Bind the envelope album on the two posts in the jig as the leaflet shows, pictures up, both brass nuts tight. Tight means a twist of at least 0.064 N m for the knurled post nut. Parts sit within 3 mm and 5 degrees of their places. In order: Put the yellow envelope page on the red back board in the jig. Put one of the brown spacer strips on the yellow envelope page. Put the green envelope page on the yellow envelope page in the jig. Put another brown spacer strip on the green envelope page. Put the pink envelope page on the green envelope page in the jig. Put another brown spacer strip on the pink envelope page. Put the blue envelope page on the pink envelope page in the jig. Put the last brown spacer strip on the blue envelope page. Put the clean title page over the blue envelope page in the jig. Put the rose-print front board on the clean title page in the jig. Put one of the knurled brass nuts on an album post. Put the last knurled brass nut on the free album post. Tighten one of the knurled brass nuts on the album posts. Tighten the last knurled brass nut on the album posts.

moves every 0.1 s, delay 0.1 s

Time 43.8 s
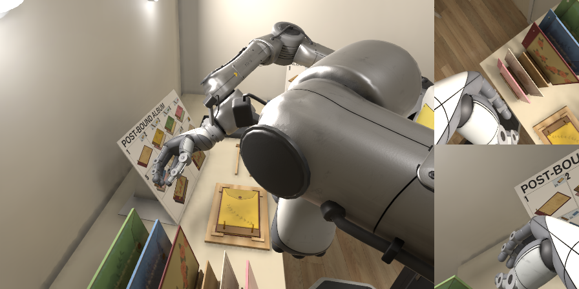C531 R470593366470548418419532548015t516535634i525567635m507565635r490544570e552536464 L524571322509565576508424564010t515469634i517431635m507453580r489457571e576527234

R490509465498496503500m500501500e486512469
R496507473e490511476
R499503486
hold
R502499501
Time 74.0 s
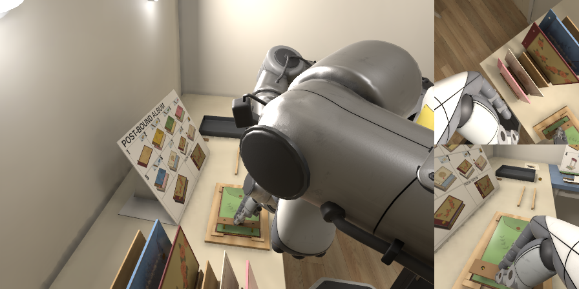C531 R517636380453588499516510598000t516537635i518555635m507548573r489544565e542546424 L524571322509565576508424564010t515469634i517431635m507453580r489457571e576527234

hold
hold
hold
R501505501
R501510501
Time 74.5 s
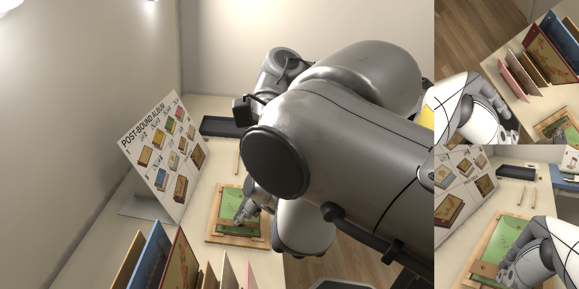C531 R517637380453588499516510598000t516537635i518555635m507548573r489544565e542546424 L524571322509565576508424564010t515469634i517431635m507453580r489457571e576527234

R501511501
R501510500t501509498
R501506500t501506498i500502499m500500502r500500502
Rt500500499i498509500m500499505r500499504
Rt499496499i497516501m500500506r500499506
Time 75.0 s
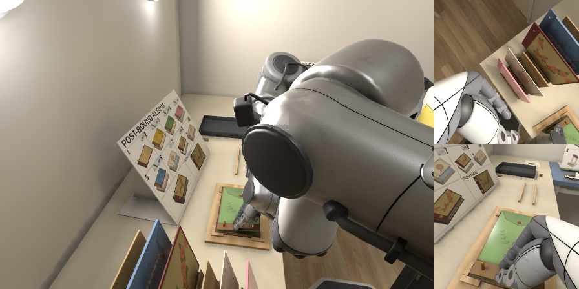C531 R518641380452588499516510598000t516538635i518557636m507547574r489544566e542549423 L524571322509565576508424564010t515469634i517431635m507453580r489457571e576527234

Rt499494500i498511500m500500505
Rt499495500i499509500
R502499502i499509501
Ri499509501
Ri498508502
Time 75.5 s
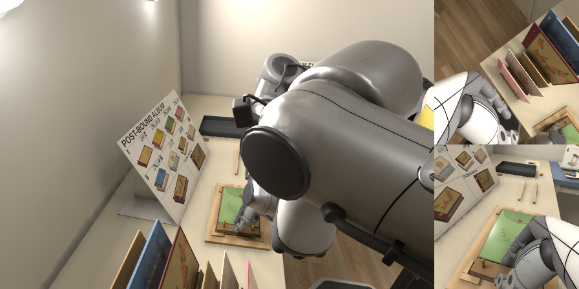C531 R518642380453588499516510598008t516532634i517566634m507547580r489543571e541550423 L524571322509565576508424564010t515469634i517431635m507453580r489457571e576527234

Ri498507501
Ri498507501
hold
Ri499507502
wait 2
R501495501
R500487502
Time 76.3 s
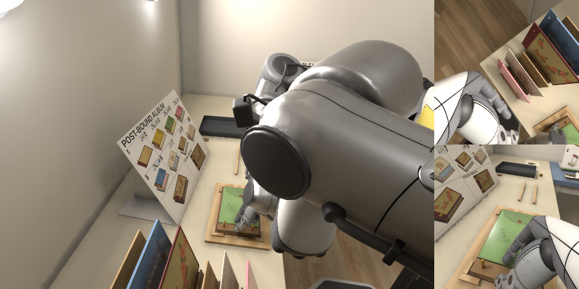C531 R518642380453588499516510598010t516532634i516570636m507547580r489543571e542550423 L524571322509565576508424564010t515469634i517431635m507453580r489457571e576527234

R501475501i499500500
R502464499i500495499
R503460496
R504460492
R503468491i500498500
